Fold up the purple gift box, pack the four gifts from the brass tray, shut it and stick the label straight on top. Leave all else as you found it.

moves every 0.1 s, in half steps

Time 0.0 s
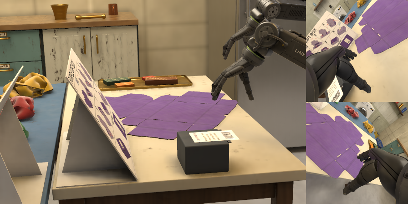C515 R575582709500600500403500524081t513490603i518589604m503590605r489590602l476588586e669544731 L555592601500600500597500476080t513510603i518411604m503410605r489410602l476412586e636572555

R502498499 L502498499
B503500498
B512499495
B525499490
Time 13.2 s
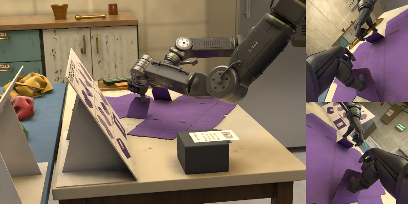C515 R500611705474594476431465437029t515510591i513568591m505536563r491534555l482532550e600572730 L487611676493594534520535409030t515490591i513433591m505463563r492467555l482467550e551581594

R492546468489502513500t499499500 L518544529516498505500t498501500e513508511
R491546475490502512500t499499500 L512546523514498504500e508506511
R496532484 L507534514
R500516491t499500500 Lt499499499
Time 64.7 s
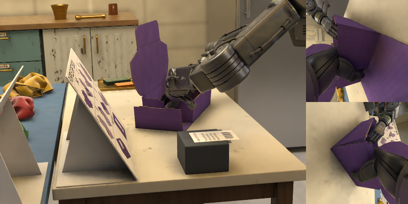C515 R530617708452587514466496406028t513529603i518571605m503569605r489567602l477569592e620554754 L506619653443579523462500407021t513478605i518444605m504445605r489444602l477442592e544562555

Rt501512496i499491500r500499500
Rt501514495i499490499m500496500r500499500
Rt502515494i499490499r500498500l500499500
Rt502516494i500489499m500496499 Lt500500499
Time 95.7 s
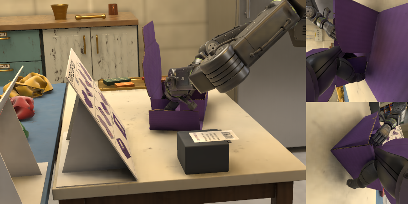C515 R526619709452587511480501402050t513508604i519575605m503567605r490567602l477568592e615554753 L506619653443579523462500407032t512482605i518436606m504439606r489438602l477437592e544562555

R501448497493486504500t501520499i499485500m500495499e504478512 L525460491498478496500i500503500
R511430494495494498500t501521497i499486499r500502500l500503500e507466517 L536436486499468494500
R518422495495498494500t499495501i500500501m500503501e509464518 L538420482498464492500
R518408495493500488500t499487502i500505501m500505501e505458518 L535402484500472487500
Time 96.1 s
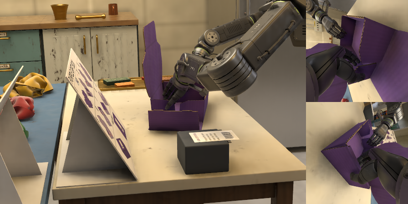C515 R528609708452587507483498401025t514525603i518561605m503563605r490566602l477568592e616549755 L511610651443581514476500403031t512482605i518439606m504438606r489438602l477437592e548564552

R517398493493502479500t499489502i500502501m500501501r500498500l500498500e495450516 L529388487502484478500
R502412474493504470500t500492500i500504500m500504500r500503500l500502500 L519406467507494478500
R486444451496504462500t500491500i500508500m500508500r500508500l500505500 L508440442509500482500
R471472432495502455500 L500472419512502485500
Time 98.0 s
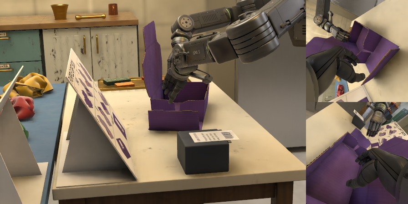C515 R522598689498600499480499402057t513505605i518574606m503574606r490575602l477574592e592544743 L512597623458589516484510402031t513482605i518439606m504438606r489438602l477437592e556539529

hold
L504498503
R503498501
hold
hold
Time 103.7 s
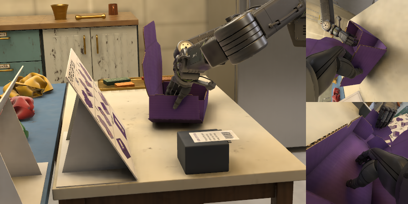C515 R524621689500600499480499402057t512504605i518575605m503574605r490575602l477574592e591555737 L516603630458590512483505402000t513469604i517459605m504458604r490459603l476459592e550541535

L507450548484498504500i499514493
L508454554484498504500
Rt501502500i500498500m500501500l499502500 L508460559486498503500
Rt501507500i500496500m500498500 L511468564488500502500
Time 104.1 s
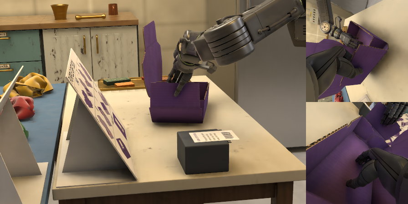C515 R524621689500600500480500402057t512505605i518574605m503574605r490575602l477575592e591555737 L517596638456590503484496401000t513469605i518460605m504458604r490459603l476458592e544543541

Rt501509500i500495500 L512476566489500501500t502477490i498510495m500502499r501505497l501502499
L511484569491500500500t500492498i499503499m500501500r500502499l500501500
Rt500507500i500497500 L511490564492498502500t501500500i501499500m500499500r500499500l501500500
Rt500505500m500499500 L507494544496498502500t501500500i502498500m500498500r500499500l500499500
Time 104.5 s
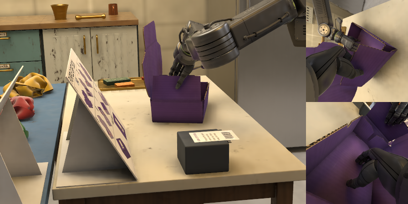C515 R524621689500600500480500402056t512505605i518573605m503574605r490575602l476576591e591555737 L519593648456590498484490402001t512473606i517460605m504458604r490458603l477456593e537547552

Rt500503500i500498500 L502496517501498502500t501500499i501495501m500497500r500498500l500499500
Ri500499500 L500496496504500500500t500499499i501494501m500497500r500497500l501501499
Rt500502500m500499501 L499494485506500499500t500497499i501495501r500498500l498499500
Rt500501500m500500501 L500484478510500497500t499502499i501488501m500493501r500491500l498490499
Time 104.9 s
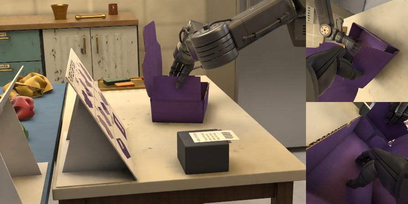C515 R524621689500600500480500402056t513505605i518574605m503574605r490575602l476576591e591555737 L519592648456590499484491402006t513476605i518459605m504455604r490455603l477455593e537548553

L498472467515500494500t499507499i500484501m500488501r500487500l499481498
L494460442521498489500t499515498i500482500m500484500r500485500l501479498
Ri500500501 L489458415528498485500t500517499i500484499m500482500r500484500l501483499
L484472393530498484500t500514500i500482499m500485500r500483499l501487500
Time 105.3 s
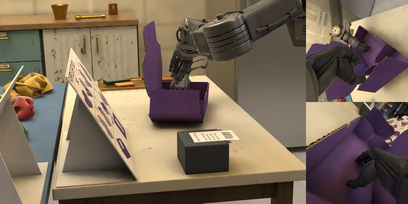C515 R524621689500600500480500402056t513505604i518574605m503574605r490575602l476576591e591555737 L518586638462592511484506401041t512490604i518438606m504435605r490436603l477431592e543541541

L481494381528498485500t501507500m500488500
L477522379524500485500t500502501
Ri500500499 L474546385520504487500m500497500
L477576422519504488500
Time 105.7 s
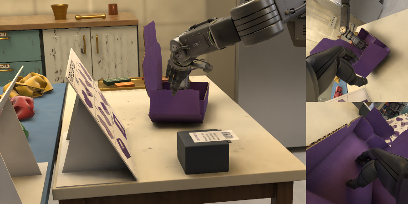C515 R524621689500600499480499402056t512505604i518574605m503574605r490575602l476576591e591555737 L514590618470592525484521404055t512494605i518427605m504427605r490427602l477425592e557530526

L487596462517502489500
L495580491
Rt500501500
hold
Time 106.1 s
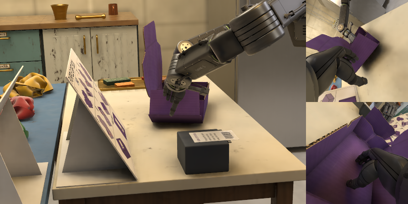C515 R524621689500600500480500402057t513505604i518574605m503574605r490575602l476576591e591555737 L513602616474591531484528405054t512494605i518427605m504427605r490427602l477425592e557534527

L503502501500500500500
hold
hold
hold
hold
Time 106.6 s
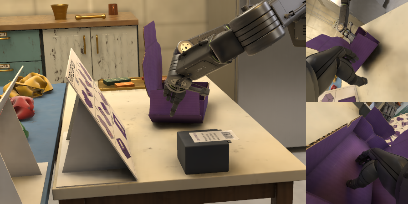C515 R524621689500600500480500402057t513505604i518574605m503574604r490575602l476576591e591555737 L513602616474591531485528405054t512494605i518427605m504427605r490427602l477425592e557534527

Le504510500
Le511522499
Le516526496
L501500502e517532498
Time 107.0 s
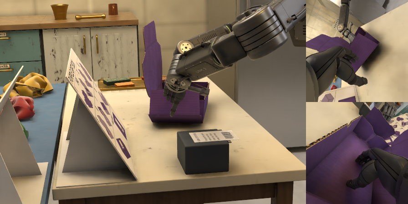C515 R524621689500600500480500402057t513505604i518574605m503574604r490575602l476576591e591555737 L513602616474591531484528405054t512494605i518427605m504427605r490427602l477425592e559537527

Le520536499
Le522542500
L501498502e528548501
Le531556504
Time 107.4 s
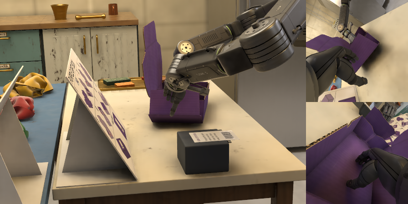C515 R524621689500600500480500402057t513505604i518574605m503574604r490575602l476576591e591555737 L513602616474591531484528405054t512494605i518427605m504427605r490427602l477425592e562544526

Le539568509
Le545582517
Le542574519
hold
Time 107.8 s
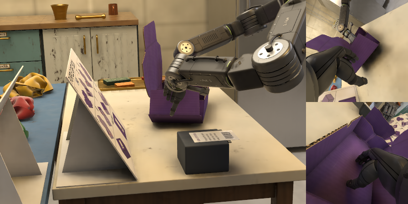C515 R524621689500600500480500402057t512505604i518574605m503574604r490575602l476576591e591555737 L514602616474591531484528405054t512494605i518427605m504427605r490427602l477425592e569556529

hold
L501500502
hold
hold
L504522516505502493500t500506499i500494500m500495500r500494500l500495498
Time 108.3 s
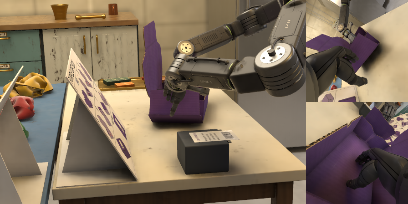C515 R524621689500600500480500402057t512505604i518574605m503574604r490575602l476576591e591555737 L513602616474591531484528405055t512494605i518427605m504427605r490427602l477425592e571558529

L507538535510504488500t500510499i500490500m500490500r500490500l500493497
L510530558512504489500t500509500l500493497
L513506572510502493500l499494498
L514488578510500497500
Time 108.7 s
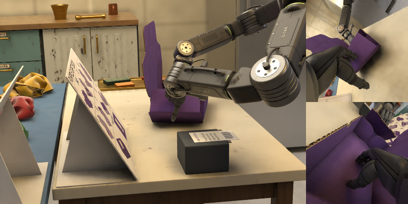C515 R524621689500600500480500402057t512505604i518574605m503574604r490575602l476576591e591555737 L515606625480591537485535407074t512504605i518418605m504417605r490417602l477418589e570566535

L515482580508500498500
L515484580509500500500
L514486578509500500500
L513492577508500498500m500501500
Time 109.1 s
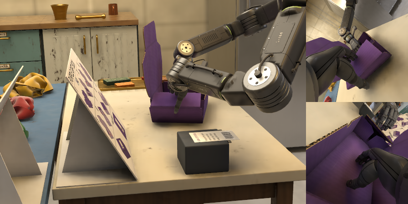C515 R524621689500600500480500402057t512505604i518574605m503574604r490575602l476576591e591555737 L517604637481589541485539409074t512504605i518417605m504417605r490417602l477417588e567571542

L511498573508502494500t501498500i500502500m500503500r500502500
L511506569506504490500t501497501i500503501m500501501l500502501
L509510561502506487500t501489501i500507501m500503500r500506500l500506503
L507510548497506490500t501475501i500513501m500506500l500505502
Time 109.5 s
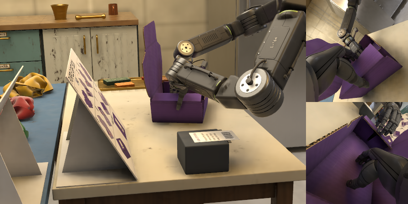C515 R524621689500600500480500402057t512505604i518574605m503574604r490575602l476576591e591555737 L519604649486588544485543411070t513502605i518420606m504419606r490420602l477419589e564576551

L504510534490504494500t501475500i500512501
L504510520484502499500t501478498i500511500m500507500r500503500l500502501
L503510514480500501500i500507499m500505499r500505500l500504501
L502510512480498504500t501491498i500503499m500503500r500505500l500505501
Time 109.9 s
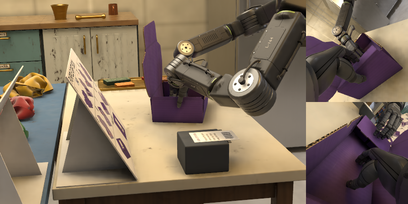C515 R524621689500600500480500402057t512503604i518573605m503573604r490575602l476576591e591555737 L520606653488593536485534407044t512488605i518434606m504428605r490426602l477425591e560577555

L503512510479498507500t501494499i500500499r500503500l500502500
L503514510478498509500t500498500i500499500m500499500r500498500l500498500
L504516507479498511500t500496500i500502501m500502500r500499500l500499500
R504510503t500500501i500502501m500503501r500501500l500501500 L503518505480498513500t501497500i500501501m500501500l500500499
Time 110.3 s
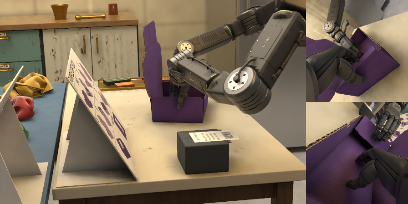C515 R524621689500600500480500402057t512504604i518573605m503573604r490575602l476576591e591555737 L520608653483596524484521403046t511490605i518434606m504428605r490426602l477425592e558576557

R504506503t500498501i500504501m500504501r500503500l500503499 L504518503482498514500t501502499i500500499m500502500r500503500l500504500
R503500501t500496500i500505500m500506500r500504500l500504498 L503520501483500516500t502498499i500503499r500508500l500507500
R503496501i500505500 L502520499483500516500t502493499i500505499r500510500l500509501
R503492501t500494499i500505499m500505500 L503518496485498515500t501485498i500508499m500503499
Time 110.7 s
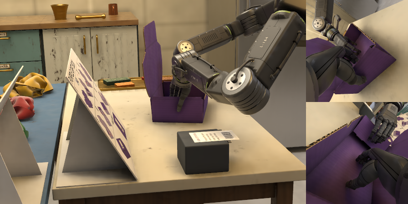C515 R524621690500600500480500402064t512501605i518578605m503577605r490578602l477577591e591555738 L519612653475596514483510402043t513489604i518437605m504430605r490435602l477433592e557577559

R504488498i500503500m500504501 L504516495488498515500t501478496i500510498m500505499
Rt500499500i500501500m500501501 L504516495492498515500t502476494i500512497m500506499
Ri500499500 L504514495494500514500t502483496i500512497
Rm500499500 L503516494496500514500t502491498m500501500
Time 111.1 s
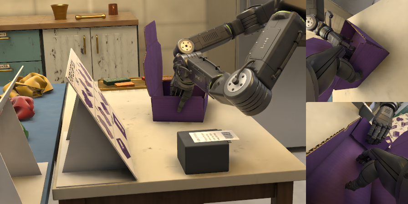C515 R524620690500600500480500402067t512499604i518579605m503580606r490579602l477577591e592554738 L520614652466594509484504401025t511475602i518440604m504436604r490437602l477435592e558578559

L502518495498500513500t503485497i499518496m500507500r500504500l500504500
L501518493499500512500t503485496i499519496r500507500l500506500
L497518490501500511500t503481494i499519495m500507499
L494520489501500511500t504481493
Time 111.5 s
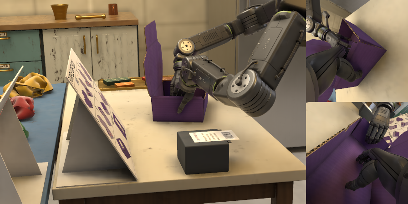C515 R524620690500600500480500402067t512500604i518578605m503579605r490579602l477577591e592554738 L520615651460591509484503401015t511471602i517444605m504443603r490443602l477441592e560578557

R500500500 L494520489503500510500t504482493i500517494
L494518492503500510500t505483493i500518493
L492514493502500508500t505481492i500522492m500506499r500504500l500505500
L492510493502500508500t505482493r500505500l500506500
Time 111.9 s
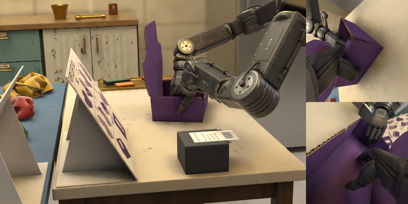C515 R524620690500600500480500402067t512500604i518578605m503579605r490579602l477577591e591554738 L519616650455589511484504401006t511466600i519449604m504446603r490446602l477443592e562579556

L494508492503500505500t505482493i499520493m500506499r500505500l500506500
L495510494503498505500t504482492i496521492m500505499r500504500l500504500
L492510493501498506500t504481491i497522490m500506498r500505498l500503500
L495512494t507479491i500522490m500506498r500506498l500503499
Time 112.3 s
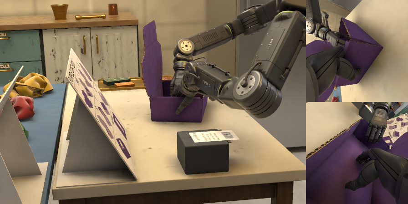C515 R524620690500600500480500402067t512500604i518578605m503579605r490579602l477577591e591554738 L518616650452587512484505401003t510466601i519451604m504449603r490449602l477448592e563579554

L495514496496500502500
L497516495
L497518495
Lt506476487i497518493m500504499
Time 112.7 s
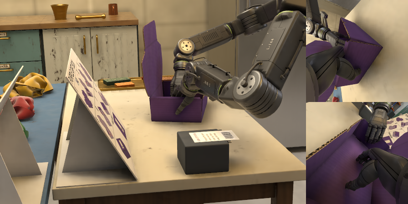C515 R524620690500600500480500402067t512500604i518578605m503579605r490579602l477577591e591554738 L518616650451586512484504401003t510466601i519451604m503449603r489449602l477449592e563579555

hold
hold
L497518495497500499500
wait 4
R496500497
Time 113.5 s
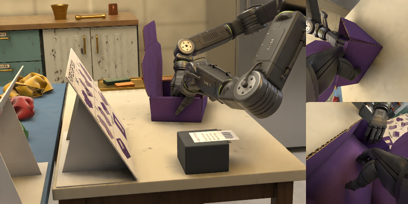C515 R524620690500600500480500402067t512500604i518578605m503579605r490579602l477577591e591554738 L518616650451586512484504401003t510466601i525451605m503449603r489449602l477448592e563579555

hold
hold
hold
hold
L497522495495500498500t506479490i491516493
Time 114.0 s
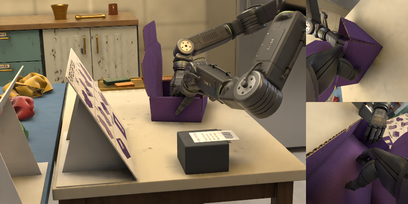C515 R524620690500600500480500402067t512500604i518578605m503579605r490579602l477577591e591554738 L518616650451586512484504401003t510466601i525451605m503449603r489449602l477448592e563579555

L497526495491500500500t505481491i492514494m500503499r501504499
L495530496489500501500t505483493
L494532497489500501500t506484494m501502500r501504499
L494534497491500500500t506485494
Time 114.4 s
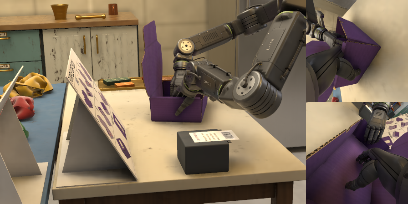C515 R524619690500600500480500402067t512500604i518578605m503579605r490579602l477577591e591554737 L518617650450586508484500401004t509467602i520451605m504449604r490450602l476449591e563579556

L495534496489500501500t506485494i497514495
L495536496489500501500i497513495
L495538496489500501500
Lt506485494
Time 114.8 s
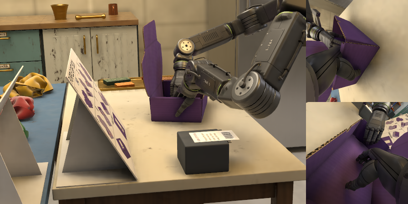C515 R524619689500600500480500402067t512500604i518578605m503579605r490579602l477577591e591554737 L518618650451587505484496401005t508468602i517451605m504450604r490451602l477450591e562580558

hold
L495532494496500502500
hold
hold
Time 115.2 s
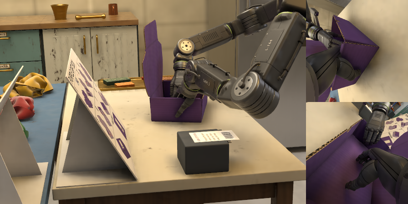C515 R524619689500600500480500402067t512500604i518578605m503579605r490579602l477577591e591554737 L518619650451587503484495401005t508468602i517452605m504450604r490451602l477450591e562580558

hold
L494528492
hold
R497498499 Lt503492498i500506498r500501500
R497494499 L494524492t499500500i500501500m500501500r500501500
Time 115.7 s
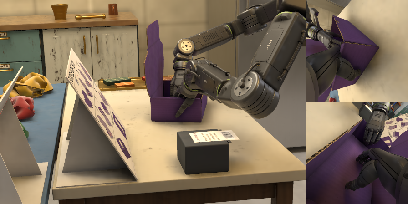C515 R524619690500600500480500402067t512500604i518578605m503579605r490579602l477577591e591554738 L518619650451587503484495401005t508468602i517451605m504450604r490451602l477450591e562580558

R497490499 L494522492t500501500i500499500m500499500r500499500l500499500
R499486498 L494518492t500501500i500498500m500498500r500498500l500498500
R498478501e497484508 L494508497t500501500i500498500m500497500r500497500l500497500
R494466505e497478511 L489500501505502504500t500502500i500498500m500496500r500496500l500496500
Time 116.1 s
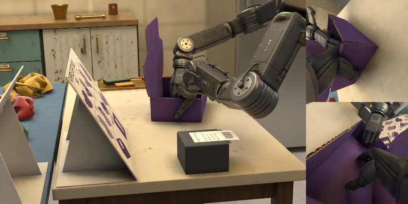C515 R524617690500600500480500402067t512500604i518578605m503579605r490579602l477577591e591553738 L518619650452587502484494401009t508470602i517448605m504448604r490449602l477448591e562580558

R491456509e495474512 L485494506508502503500t502510501i500489500m500490501r500491500l500491501
R489450513 L484486508510502502500t503517502i500485500m500485502r500486500l499486501
R492434511500502500500t500505500i500496500m500495500r500496500l500499501 L492468506511502499500t504518501i500487500r500487500l500487500
R497406506t501510501i500494501m500498500 L506438503510500497500t503510501r500491500l501491499
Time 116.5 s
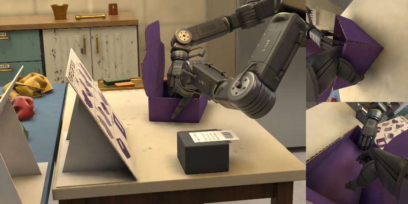C515 R522609691500600500480500402065t512500604i518578605m503578605r490578602l477577591e591548741 L516617651451587507483498401038t511485604i517435605m504434605r490436602l476435592e561580558

R513396511496506502500t500502500i500497500r500497500 L515416499505500493500
R538408525492516502500t500505500i500496500m500498500 L520408499502498487500m499500500
R563434543486528503500t500502500i500499500m500498500e586472570 L517408498500498482500t500503500i500496500m499497500r500496500l500496500
R582458557484536504500t500499500i500502500m500501500r500502500l500503499e614476576 L514414497499494480500t500509500i500491500m500491500r500491500l500494500
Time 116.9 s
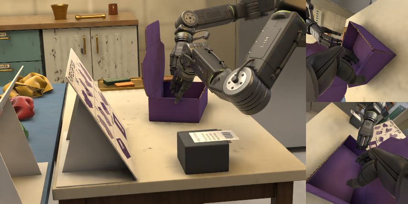C515 R526593695499600497472497404054t513507605i518572605m503575605r490575602l477576591e598542749 L518603651457590509484502401045t512490605i517432605m503432606r490431602l477430591e557576557

R590476559485542506500t500493500i500507500m500505500r500505500l500505498 L503432485500488479500t500512500i500487500m500487500r500488500l500491499
R591492554488546507500t500491500i500507500r500506500 L487458466506476481500
R589502548491548505500i500505500m500504500 L471482450510468484500r500495500l500496499
R586506543494548505500 L463496438512462485500l500497499
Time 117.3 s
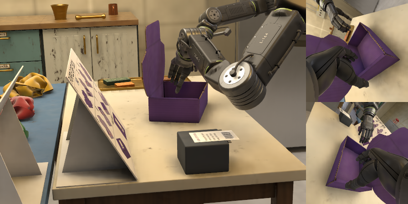C515 R539590704493599491451489413067t512500605i518579605m503579605r490580602l477580590e620538760 L518594648466594507493505400068t512500605i517420605m503420606r490420602l477421590e555573554

R584508544494546505500m500501500 L460500437512460485500
R584508544494546505500 L460502437512460485500
R584508544494546505500 L460500437512460485500
R583508542494548505500 L462500436512460485500e527494470
